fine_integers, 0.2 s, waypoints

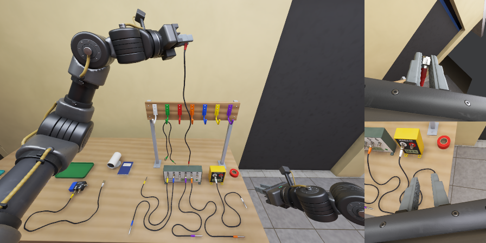R 492 -347 229, 67 23 -71, 33 -94 0, 22. L 669 -17 786, 67 -73 7, -69 -59 42, 14. Base. Head 0 31. Camera 140 0 788, 85 0 -52, 0 -100 0
49169,-34654,22871,-27541,-4644,-11396,2169,66889,-1668,78601,16708,-3362,14735,1392,0,0,0,-7,5488

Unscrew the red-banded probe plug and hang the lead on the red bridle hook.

49170,-34678,22878,-27535,-4644,-11397,2169,67124,-2892,79960,16486,-3361,14739,0,1,0,-1,-36,5510
